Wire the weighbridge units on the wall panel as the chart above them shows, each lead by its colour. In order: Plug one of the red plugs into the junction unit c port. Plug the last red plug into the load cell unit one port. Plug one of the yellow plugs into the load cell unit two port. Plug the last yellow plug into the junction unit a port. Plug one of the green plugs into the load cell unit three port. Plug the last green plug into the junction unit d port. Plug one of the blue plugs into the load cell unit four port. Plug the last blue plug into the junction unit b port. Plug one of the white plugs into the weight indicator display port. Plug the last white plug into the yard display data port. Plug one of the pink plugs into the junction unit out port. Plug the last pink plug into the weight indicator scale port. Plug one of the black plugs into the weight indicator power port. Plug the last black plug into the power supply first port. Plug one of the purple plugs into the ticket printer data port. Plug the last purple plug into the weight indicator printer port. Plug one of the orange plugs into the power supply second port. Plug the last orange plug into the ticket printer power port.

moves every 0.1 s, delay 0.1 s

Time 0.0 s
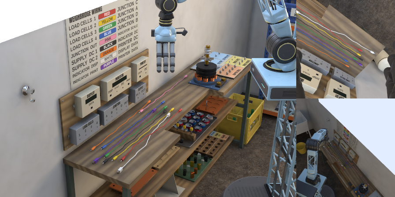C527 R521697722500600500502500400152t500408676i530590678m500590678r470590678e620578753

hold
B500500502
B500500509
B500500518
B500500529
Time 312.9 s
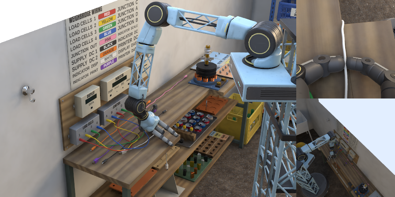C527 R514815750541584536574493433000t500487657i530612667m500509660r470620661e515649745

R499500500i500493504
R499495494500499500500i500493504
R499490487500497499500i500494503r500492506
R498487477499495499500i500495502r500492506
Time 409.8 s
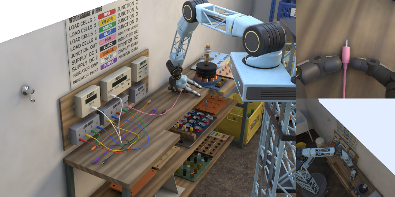C527 R557815883522584550596492472012t500481657i530624657m500517660r470625657e564657795

hold
Rt500501501m500498500
Rt500504501m500495500
hold
R501502499t500504501m500495500
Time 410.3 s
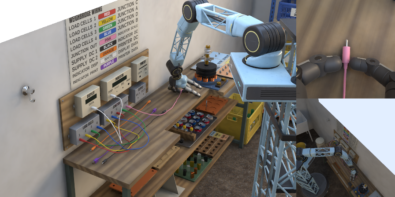C527 R556815883522584550596492472009t500482657i530624657m500515660r470625657e564657795

Rt500499500m500499499
Rt500501499i500497503m500495497r500497503
Ri500495505r500495504
Rt500503499i500493506m500495498r500495504
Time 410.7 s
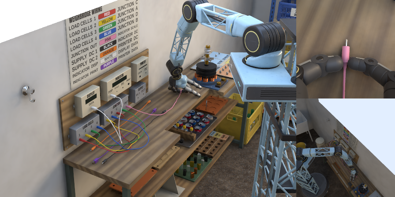C527 R556815883522584550596492472006t500484657i530624657m500513660r470625657e564657795

Ri500497503
Rr500494505
Rr500494505
Rr500494505
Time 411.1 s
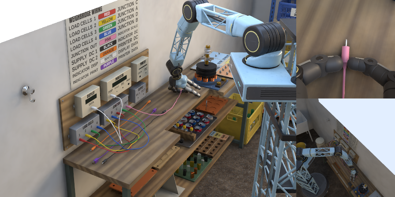C527 R557815883522584550596491472006t500484657i530617664m500513660r470622659e564657795

hold
hold
hold
R500500500500500500500
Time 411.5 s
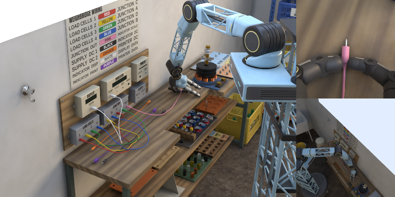C527 R557815883523584550596491472006t500484657i530618663m500513660r470621661e564657796

hold
hold
Ri500501499m500494497r500496503
R500500500500500500500
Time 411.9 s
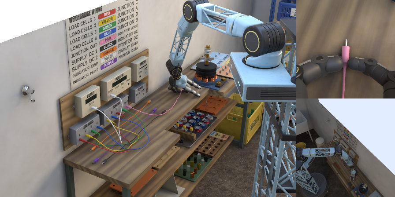C527 R557815882523584550596490472006t500484657i530618663m500513660r470619662e564657796

Rt500504498i500500499m500493496r500495504
Rt500505498i500500499m500492496r500494504
hold
hold
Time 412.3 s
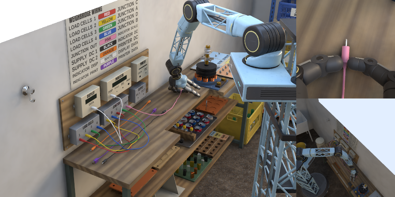C527 R557815882524584549596489473006t500484658i530613667m500513660r470617663e565657796

Rt500502499i500503498m500496498r500499501
Rt500499500i500503498m500500499
Rm500501500
Rt500498500r500501500
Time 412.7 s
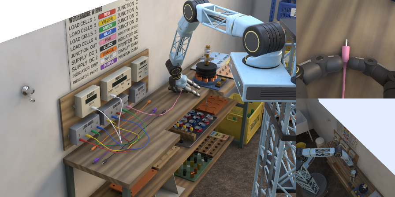C527 R557814882524584549596489473006t500484658i530614666m500513660r470617663e565657796

Rt500498500m500502500
Rt500497500m500502500
Rr500500499
Rt500497500r500501499
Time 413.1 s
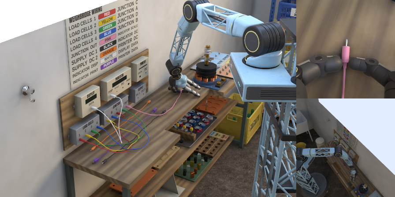C527 R557815882523584549596490473010t500482657i530615666m500515660r470619662e565657796

Rr500499500
Rr500498501
Rr500498502
Rr500497502
Rt500499501
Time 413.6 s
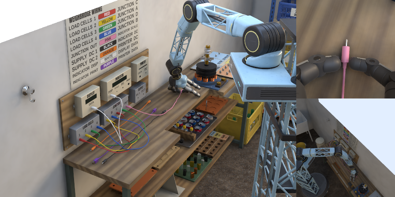C527 R557815882523584549596490473012t500480657i530615666m500515660r470619662e564657796

R500498500t500500501
R502494499501500502500r500497503
R503489498t500501500r500499501
R503486496t500502500i500501499m500501500r500501500
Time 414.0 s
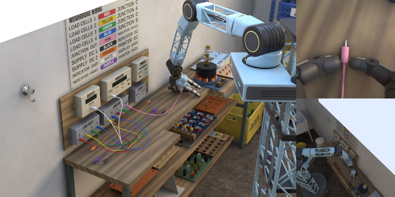C527 R557813882522584550596491472012t500480658i530615666m500515660r470617663e564656796

R502487496i500505496r500505496
R502492498t500501500i500507495r500506495
Ri500505496r500505495
Ri500507494r500504496
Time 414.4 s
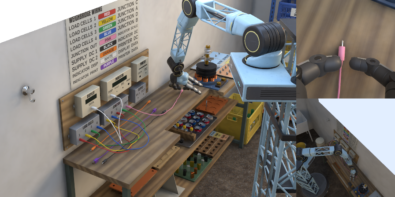C527 R558809881522584550596492473012t500481658i530618663m500516660r470621660e563650795

hold
Ri500504496
R499504501
R497509502501501500500
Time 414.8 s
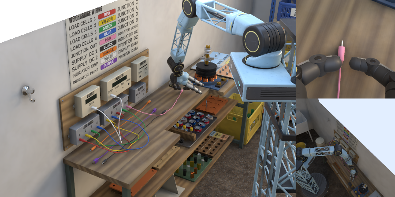C527 R558809881522584550596492472012t500481658i530623659m500516660r470624657e563650795

R496512502r500501500
R497510502i500503497
R499508501i500503497
R500508500
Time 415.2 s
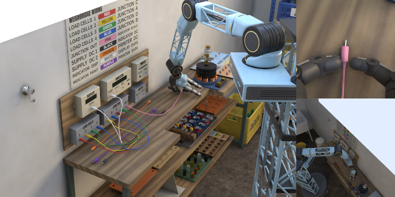C527 R557813882522583550595492471012t500481658i530620661m500516660r470625656e563655795

R499507500500500500500i500503497
Ri500503497
Ri500503497
Ri500503497
Rt500498502
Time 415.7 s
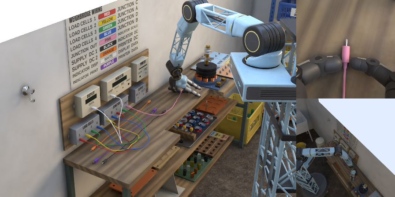C527 R557815882522583551595492471011t500482657i530617664m500516660r470625657e563657795

Rt500501502i500508493m500498500
Rt500503501m500495500
Rt500504501
Rm500495500
Rt500501499i500503497m500495497r500499501
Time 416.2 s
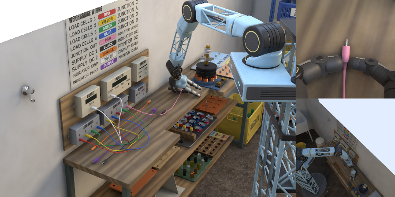C527 R556815882522583551595492471006t500484657i530621661m500514661r470625657e563657795

Ri500501499r500497503
Ri500499500r500496503
Rt500502499r500496504
Rt500503499i500500499m500495497r500496504
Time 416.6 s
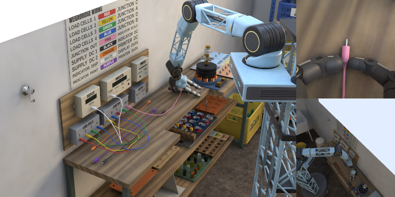C527 R557815882522583550595492471006t500483657i530619662m500513660r470624658e563657795

Ri500502498r500493506
Rt500504499i500503498m500494497r500495504
hold
Rt500505498i500503498m500493497r500496503
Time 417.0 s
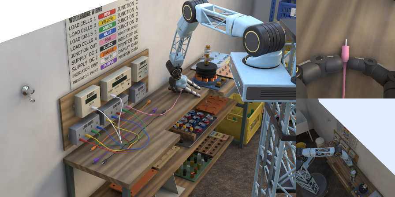C527 R557815882523583550595491471006t500483657i530614666m500513660r470621660e564657795

hold
Rt500506498m500491496r500497503
Rt500506497i500499501m500490495r500497503
hold
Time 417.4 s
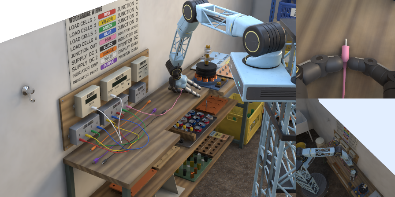C527 R557815882524583550595490471006t500484657i530617664m500513660r470619662e564657796

Rt500507497i500498501m500488494r500495504
hold
Rt500508496i500499501m500487493r500494504
Rt500509495m500486492
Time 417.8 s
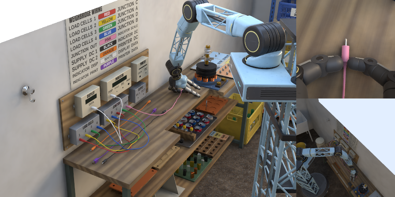C527 R557815882524583550595490471005t500484657i530612668m500513660r470619662e564657795

R500502501i500504497m500485492r500496503
R500501501t500510495i500504497m500485491
R499500501t500510494m500484490
R499499501t500511494m500483490
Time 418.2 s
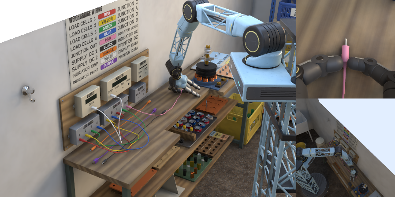C527 R557814882524583549595489471005t500484658i530612667m500512660r470617663e564657796

R499496501501500502500
R500491500t500512493m500482489
R502482499
R501474493501498501500i500501499m500480487
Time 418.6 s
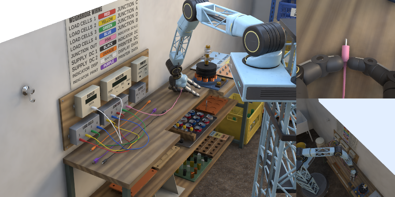C527 R557813882523584550595490471005t500484658i530614666m500513661r470613667e564655795

R492470481500495502500t500512492i500499500r500502499
R484473469499492502500t500510494i500497502m500483490r500499500
R479479464499490502500t500512493i500498501m500481489r500498501
R478485463499490502500t500513492i500499500m500479487r500497502
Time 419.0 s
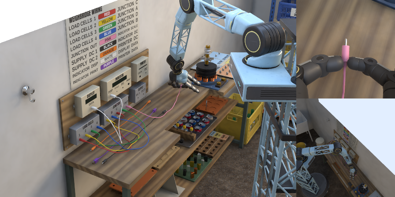C527 R554802875518584551597493477005t500484658i530609670m500513661r470612668e558641791

R477487460499489502500t500512493m500481489r500492505
R474484457498488503500t500514491i500503498m500478486r500493504
R471483454498486503500t500516490m500476484r500496503
R470483453498486503500m500475483r500497501
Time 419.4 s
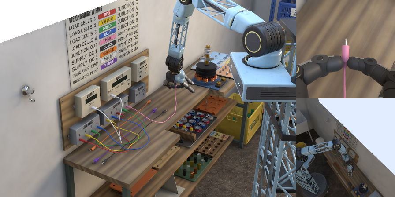C527 R545796859507585552600496493005t500484658i530603674m500513661r470604672e556629787

R470484453498486503500t500517489i500506496m500474482r500499500
R470483454498486504500i500506496m500473481r500503498
R470483455499486504500t500518488m500472481r500500499
R471484455499487504500m500472480r500498501
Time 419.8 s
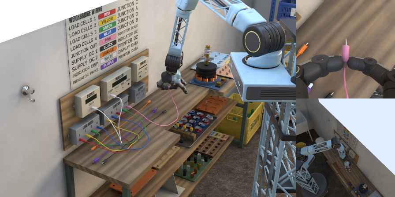C527 R532789840494586551599500513005t500485658i530606672m500513661r470603673e561619786

R470484454498487503500t500519487m500471479r500498501
R471484454498486503500r500497501
R471483454498486503500m500470478r500497501
R471483454498486503500
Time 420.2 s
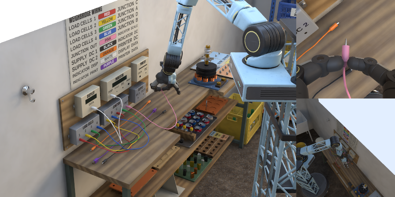C527 R520782821481586547595504531005t500485658i530607671m500513661r470602673e562612784

R470483454498486504500t500520486i500502498m500469477r500498501
R471484454498486504500
R471484455499487504500t500521485i500502499m500468475r500498501
R470483455499486503500
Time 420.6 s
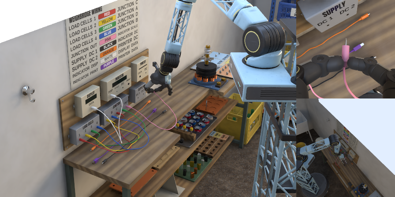C527 R509776802469586540587509549005t500485658i530605672m500513661r470598674e562606782

R471484454498486503500m500467475r500498501
R471483455498486503500t500518487i500502499m500471479r500496502
R471483455498486503500t500519487
R470484455498486503500t500517488m500473481
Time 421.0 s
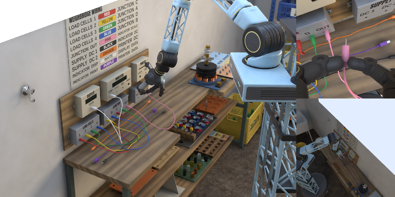C527 R497769784458585532576513564005t500485658i530607671m500513661r470596675e560602777

R470485456498487503500t500515490i500499500m500476484r500497501
R470485460499488504500t500513492m500480488r500497501
R469489472499490503500t500511493i500498501m500482489r500498501
R468495487499493502500i500495502r500501500
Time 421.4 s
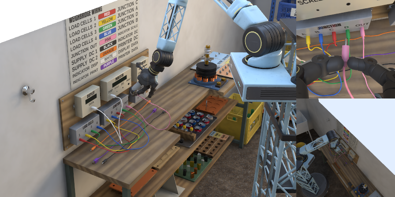C527 R484763766450584522562517577005t500485658i530606671m500513661r470592677e556598772

R470500501499496501500t500513491i500495503m500480487
R476503509t500511493i500495502m500482490
R486503509t500512492i500495502m500481488
R494501504t500511493i500497501m500482490r500501499
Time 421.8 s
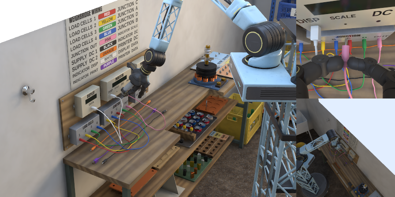C527 R473762764447583518557518580005t500485658i530601674m500513661r470593677e552599770

Rt500512492i500496502m500481488
Rt500511493i500497501m500482490
hold
hold
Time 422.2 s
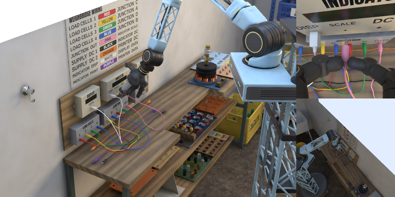C527 R471762765447583518557519580005t500485658i530596676m500513661r470594676e552600770

R498499501
R496498502
R495497503
R496497503
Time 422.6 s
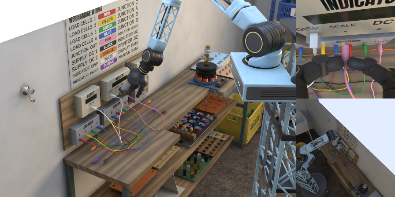C527 R470762765447583518557519580005t500485658i530595676m500513661r470594676e552600770

R496498503
R496499503
R497499503
R497499503
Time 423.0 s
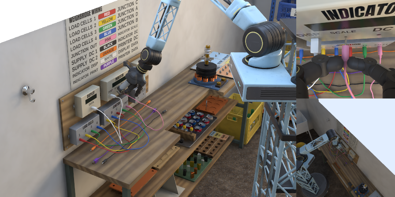C527 R468761766447583518557519580005t500485658i530595676m500513661r470594676e551600769

R497499503
R497500503
Rm500482489
Rt500514491m500479486
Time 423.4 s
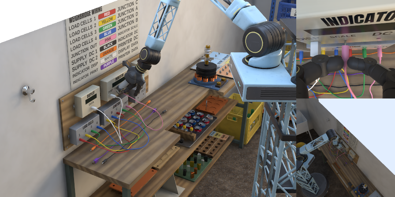C527 R467761767447583518557519580005t500485658i530595676m500513662r470594676e551600769

Rt500516489m500475483
Rt500518488m500472480
Rt500520485m500469476
R500500501503501505500t500522484m500466473
R500501501508502511500
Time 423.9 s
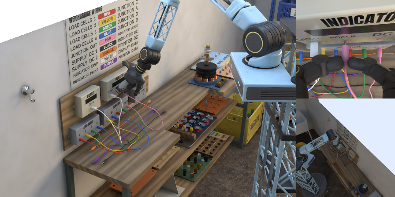C527 R467761767447583518556519580005t500485658i530595676m500513661r470594676e551600769

R501501500511503515500
R501501500511504517500
R500501498511504517500
R501502499512504517500
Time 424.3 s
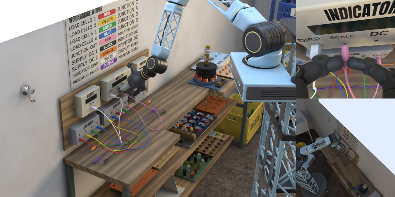C527 R467761768433567531556519581005t500485658i530595676m500513662r470594676e553609777

R500501499512504517500
R500502498512504518500
R500502499512504518500
R500503499512504517500
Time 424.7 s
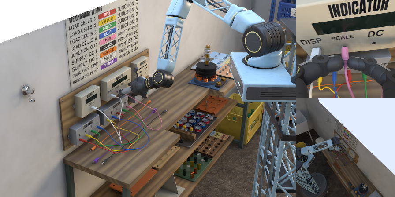C527 R467761768422544544556518581005t500485659i530595676m500513662r470594676e550626782

R500501499509503513500
hold
R500500500
Rt500520485i500499501m500469476
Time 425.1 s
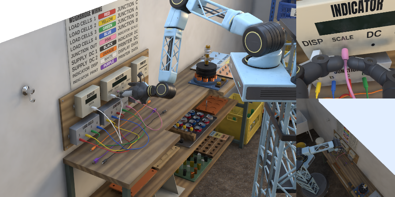C527 R467761767418528550556519581004t500485659i530595676m500513662r470594676e547640782

Rt500518487i500498501m500472479r500499501
Rt500515490i500494503m500476484r500494503
Rt500512492m500481488
R499500501t500511492i500498501m500483489r500498501
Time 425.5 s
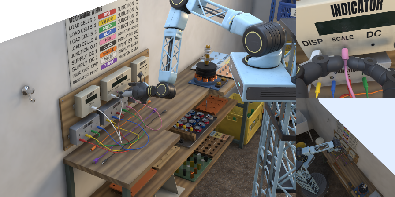C527 R467761767418528550556519581004t500485659i530591678m500513662r470592678e546640782

R497500502i500502499r500502499
R495500503t500512492i500504498m500481488r500504498
R494499504t500514491m500478486
R493499505t500516490m500474483
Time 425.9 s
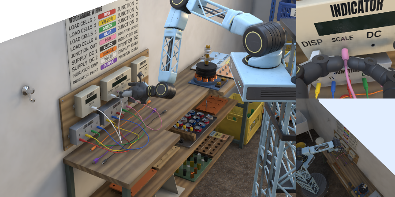C527 R467761768418528550556519581005t500485658i530592677m500513661r470592677e546640782

R491500505t500518488i500502499m500471480r500502499
R491500506t500520486m500468477
Rt500522485m500466474
Rt500521485m500466473
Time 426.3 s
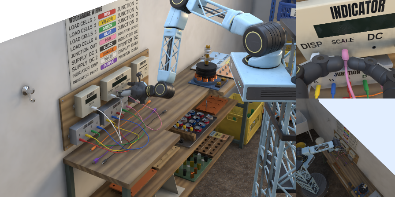C527 R465761769418528550556519581005t500485658i530594676m500513661r470594676e546640782

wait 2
Rt500514492m500477486
R497500502t500502499m500495498
R498500502t500499500m500500501
Rm500501500
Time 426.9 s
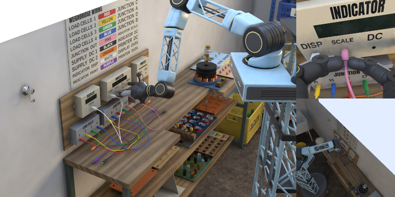C527 R465761769418528550556519581005t500485658i530594676m500513661r470594676e546640782

Rt500499500m500502500
Rt500498500
R499501500t500496500m500504500
Rt500495500m500504500
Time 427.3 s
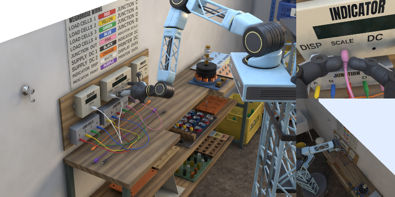C527 R465761769418528550556519581008t500483658i530594676m500514661r470594676e546640782

Rm500503500
Rt500499500i500514493m500501500r500514493
Rt500501500i500517491r500517491
Rt500502500i500517490m500499499r500517490
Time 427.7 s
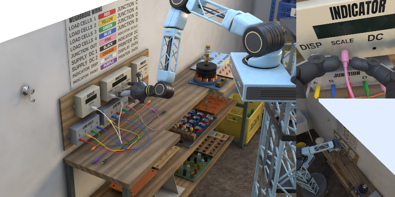C527 R465761769418528550556519581015t500479658i530601673m500518661r470601673e546640782

Ri500516489r500516489
Ri500513490r500513490
Ri500510492r500510492
R503497499i500506495r500506495
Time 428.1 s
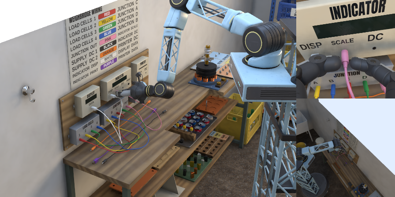C527 R465761769418528550556519581013t500481658i530620661m500517660r470620661e546640782

R510490496
R518483495
R524478498500500499500
R528479508500500498500
